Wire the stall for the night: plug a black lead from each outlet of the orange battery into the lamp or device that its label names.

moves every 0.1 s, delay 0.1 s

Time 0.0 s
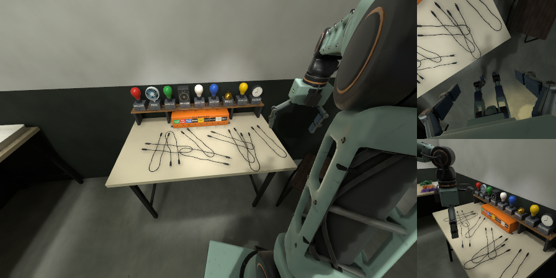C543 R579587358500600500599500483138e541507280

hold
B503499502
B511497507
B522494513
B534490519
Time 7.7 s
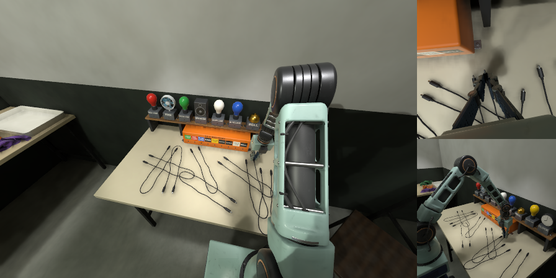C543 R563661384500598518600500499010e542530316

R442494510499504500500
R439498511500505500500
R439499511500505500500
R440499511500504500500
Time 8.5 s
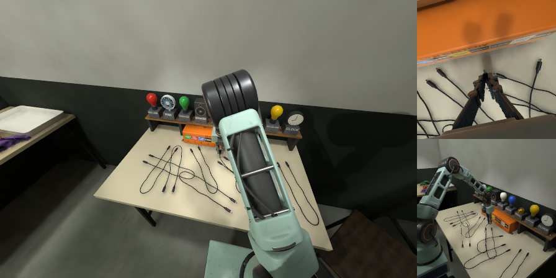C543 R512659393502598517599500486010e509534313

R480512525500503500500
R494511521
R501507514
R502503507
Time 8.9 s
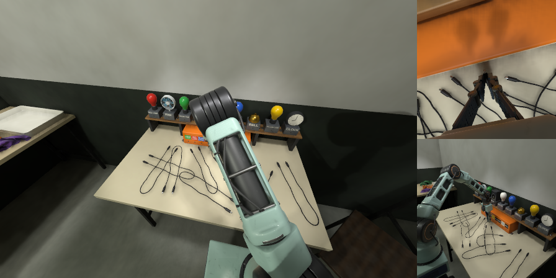C544 R504663402503599517598500482010e502544318

hold
R500500500
hold
hold
R502499502
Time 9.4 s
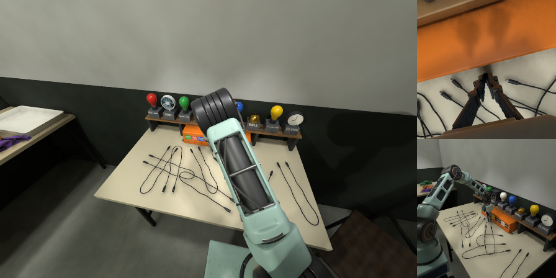C543 R504664403503598517598500483010e503545319

R504498505
R506498506
R505499505
R503499506
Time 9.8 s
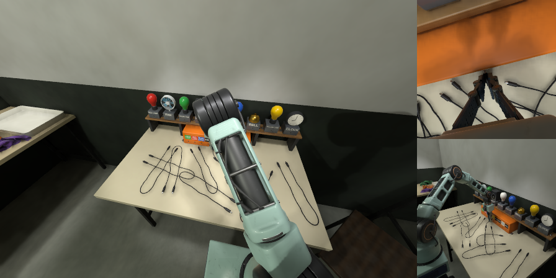C543 R506663405503599517598500483010e504546320

R502499507501501500500
R502499508502501499500
R502498509503500499500
R502498512
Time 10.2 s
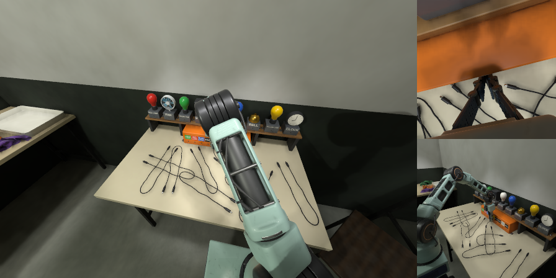C543 R507663407503598517598500482010e505547321

R503497514504500500500
R503497516
R503497515
R503497515
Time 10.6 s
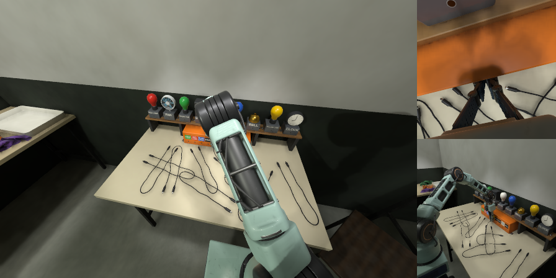C543 R507663409503598517598500482010e505549322

hold
hold
R501498507503500500500
R500499501501500500500
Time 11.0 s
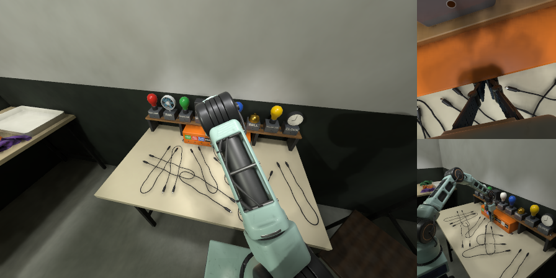C543 R507663409503599517598500482010e505549323

R500499499500500500500
R500499500500500500515
hold
hold
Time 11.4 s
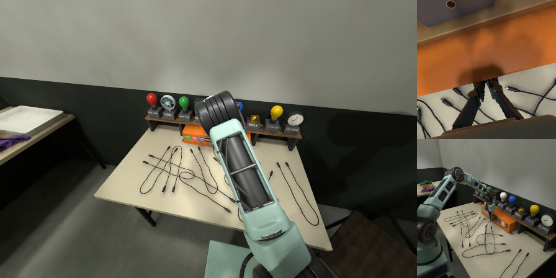C543 R507663408503598517598500482014e505548322

hold
R500499499
R500493497
R503486495500499500500
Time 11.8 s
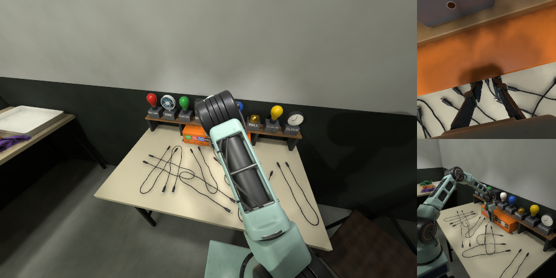C544 R507662408503598517598500482025e505548322

R515482487
R531481479500498500500
R544485474
R549492473499498500500
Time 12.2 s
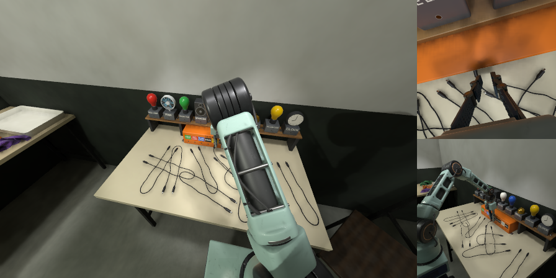C543 R516655402503598518599500484025e509539317

R551495473499497500500e526479490
R552496473500497500500e527481489
R552497473500498500500e529484490
R549499474499498500500
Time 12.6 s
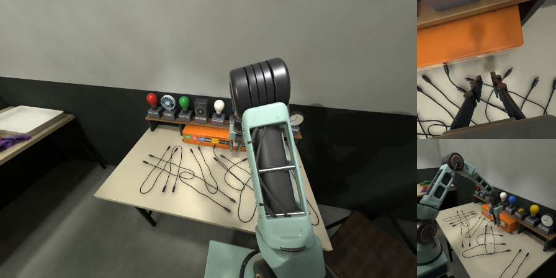C543 R536652391502598518599500488025e521529312

R539503479499498500500
R529509484
R517512492499499499500
R505512497
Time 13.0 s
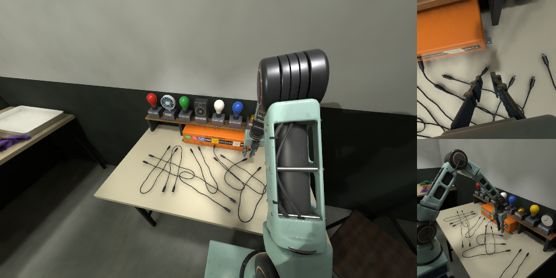C543 R555654382501598518600501490025e532525310

hold
R500502500500500500500
hold
hold
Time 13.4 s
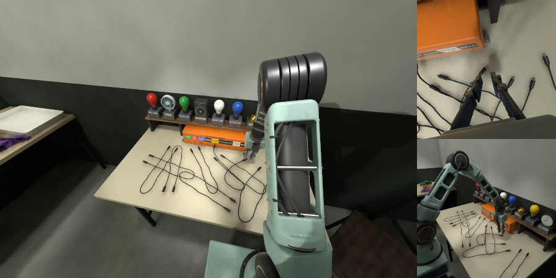C543 R556657382501598517600500491025e534526311

hold
R499499500500504500500
R499498501500510500500
R499498503500517500500
R498498505500524500500
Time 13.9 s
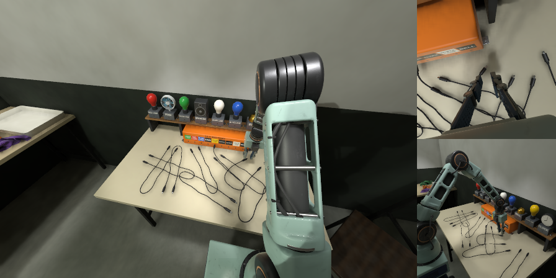C543 R556656382502599517599500484025e532526311

R497498507500530500500
R497499507500532499500
R497500507500532499500
R497501507500531500500
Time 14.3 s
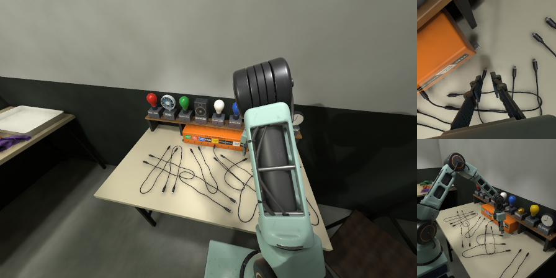C543 R555656384509599514583500445025e522530313

R498502506500526500500e478516507
R499502504500521499500
R499503502501514499500
R500503501501508500500
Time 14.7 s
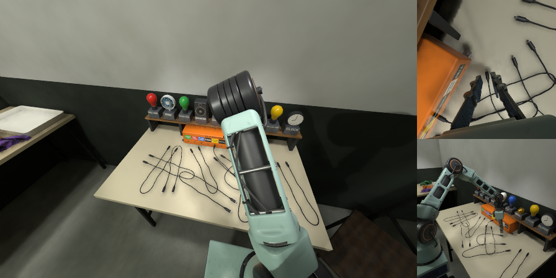C544 R554656387515599509555500416025e512536316

R500502500500504500500
R500501500
hold
hold
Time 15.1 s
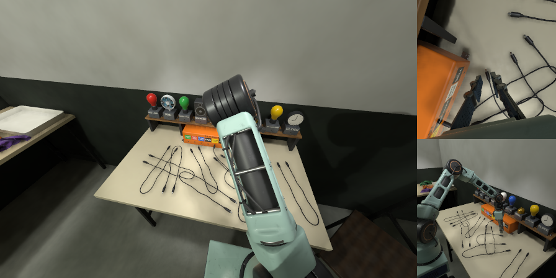C544 R553657387515598508548500412025e510538317

R499504499
R498509498
R498515497500499501500
R498520497
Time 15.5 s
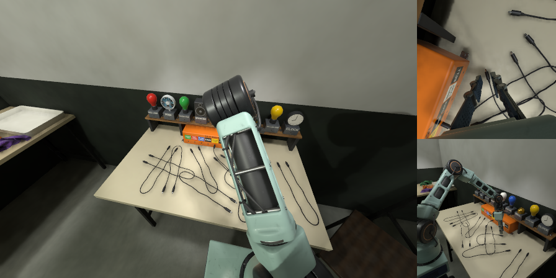C543 R553659387515598509548500412025e510539317

R499520498500499500500
R499515499
R499510500
R500507500500500500474
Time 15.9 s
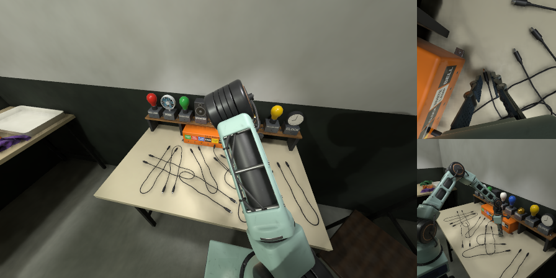C544 R553667386515599509549500413025e511542320

hold
hold
hold
hold
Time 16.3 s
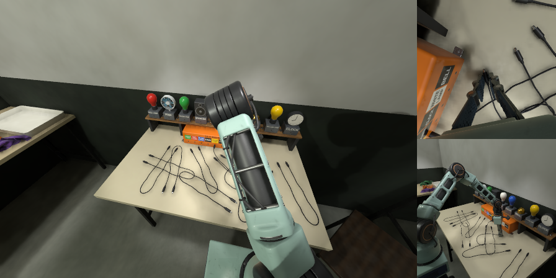C543 R552668386515599509549500413014e511542321

hold
hold
hold
R500494500500499500500
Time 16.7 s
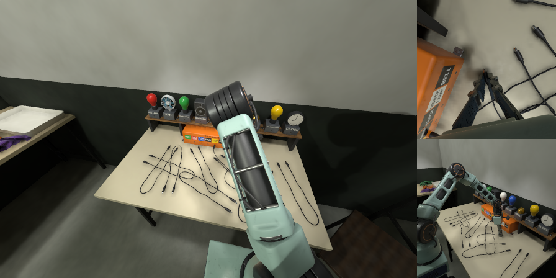C543 R552668386515598509549500413010e511542321

R502485500500496500500
R510470503500490500500
R521461507499485500500
R532458510499479501500
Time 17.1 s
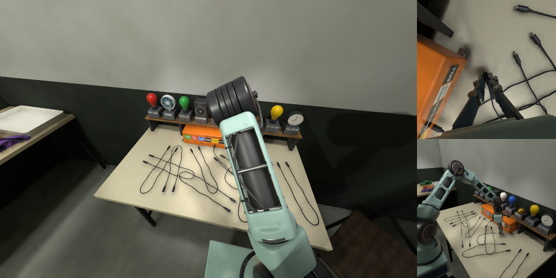C544 R554661386515598510556500417010e513538318

R539458512500475501500
R543460513500474500500e536487495
R544462515500474500500e534493498
R544465518500474500500e537498502
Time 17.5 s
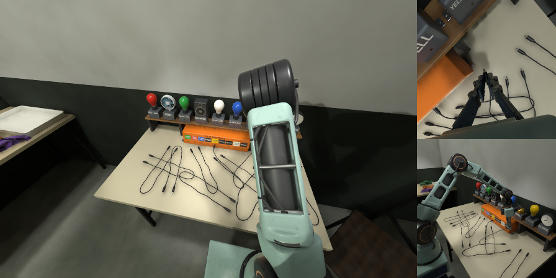C543 R570643392510599514581500442010e528530315

R542471521500475500500
R531486524500480500500
R520500526501486499500
R511507521501492499500
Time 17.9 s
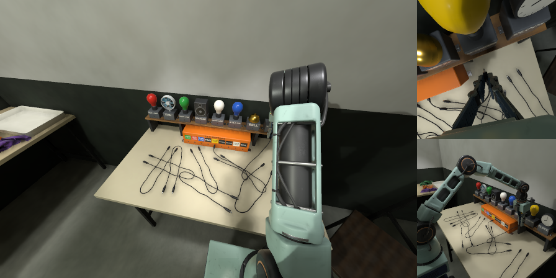C543 R586631399504599516596500471010e544533318

R504507514501496500500
R501504507
hold
hold
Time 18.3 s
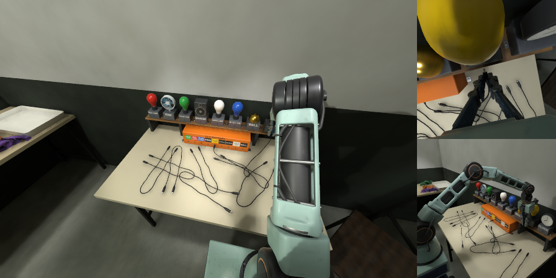C544 R590634407503599517598500482010e548539322

hold
hold
R502499502
R504499504
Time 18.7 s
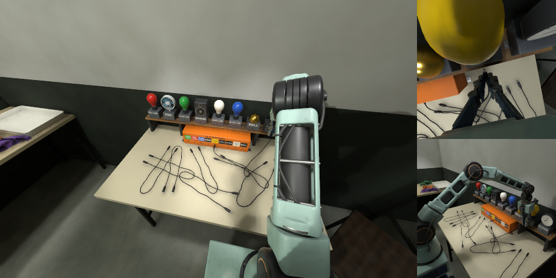C543 R590634407503598517598500482010e548538322

R506499504
R505499504
R503499505
R502499507501500499500
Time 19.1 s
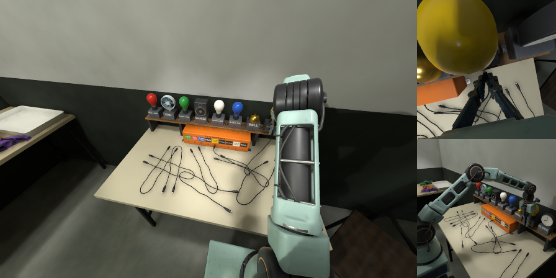C543 R592633409503599517598500482010e549540323

R502499508
R502498509502500499500
R502498510503500500500
R502498512
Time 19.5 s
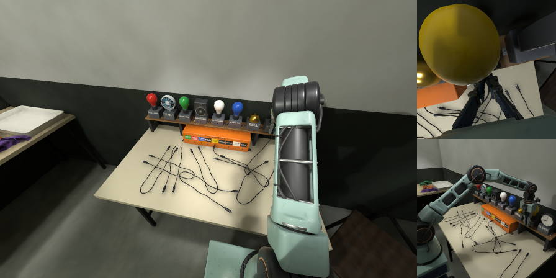C543 R593633412503598517598500482010e550542325

R503497515504500499500
R503497514
R503497515
hold
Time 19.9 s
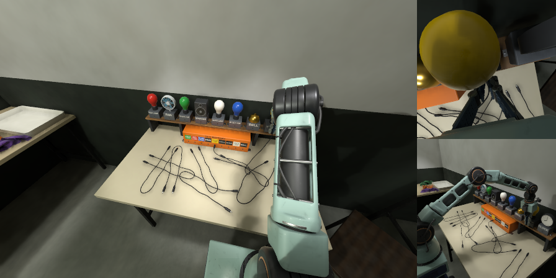C543 R593633413503599517598500482010e552544327

hold
hold
R501498506502500499500
R499499499500500499500
R499499497
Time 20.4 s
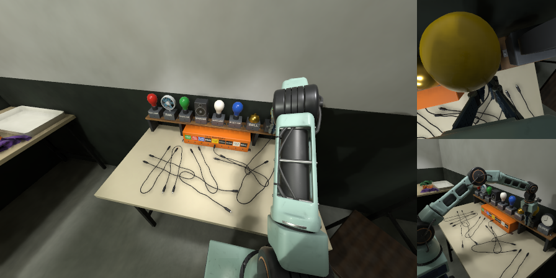C543 R593633413503599516598500482010e551544326

R499499498500500500515
hold
hold
hold
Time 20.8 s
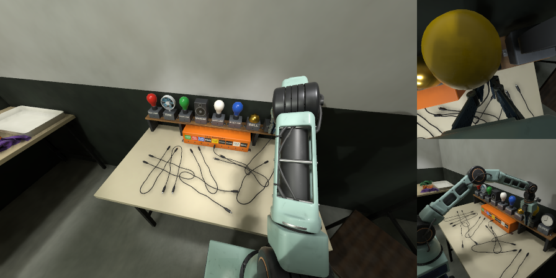C543 R593633412504599517598499482015e550543325

R500499499
R500493497500501500500
R500486493500503500500
R500483479500506500500
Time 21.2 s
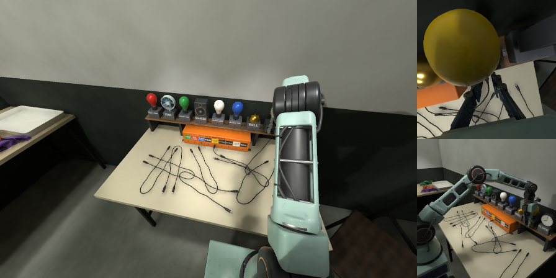C544 R593632411504599516598500482025e550542324

R501484464500509500500
R503490450500511500500
R504501444500513500500e485468470
R504519448499514500500
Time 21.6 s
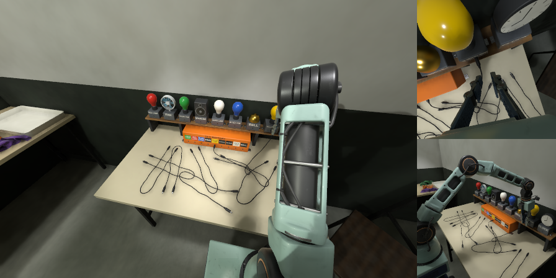C543 R594626397506598517595500469025e546529314

R503536457499514500500
R503547465499513500500
R502548473499512500500
R501543481499510500500
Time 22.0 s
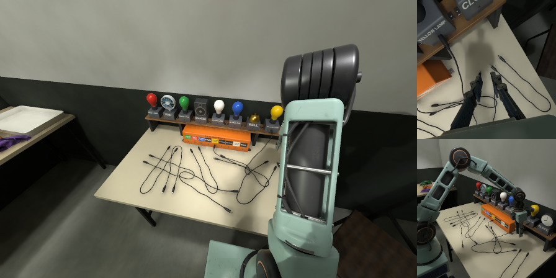C543 R596639377509598516587500450025e543524309

R501535488500508500500
R500525493500505500500
R500516497
R500507500500501500500
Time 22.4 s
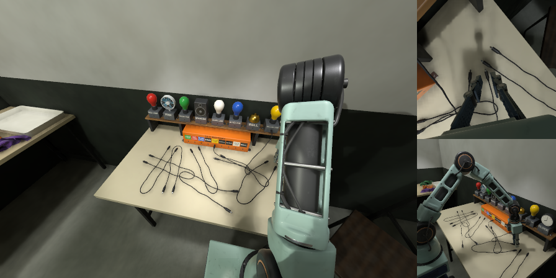C543 R596654371510598514580500440025e544528313

hold
hold
hold
R499504500
R498510499
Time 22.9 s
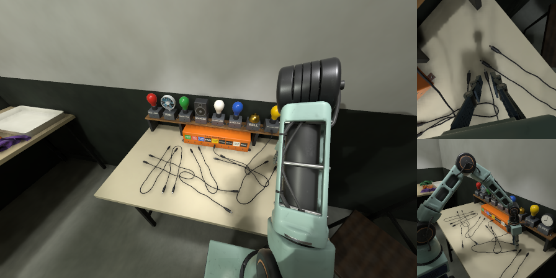C543 R596657371511598514579500439025e544529314

R497517498499500500500
R497520498
R499519499
R500516499
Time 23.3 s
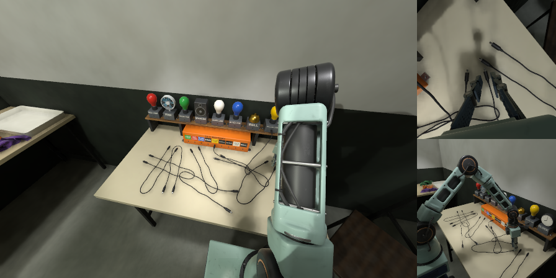C544 R595664370511599513579499439025e545532317

R500511500
R499507500500500500474
R500504500
hold
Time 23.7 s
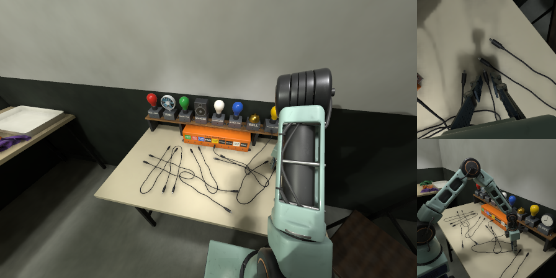C543 R595668370511599513579499439024e547534319

hold
hold
hold
hold
